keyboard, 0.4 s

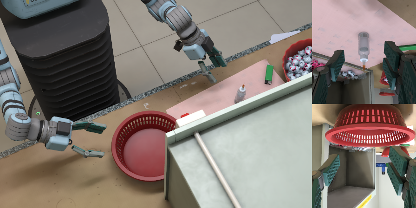R -174 1170 577, 89 46 3, -4 0 100, 72. L 185 1174 831, 54 81 -23, 40 -1 91, 58. Camera 1304, 0 86 52, 100 1 0

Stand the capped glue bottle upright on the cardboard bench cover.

esc
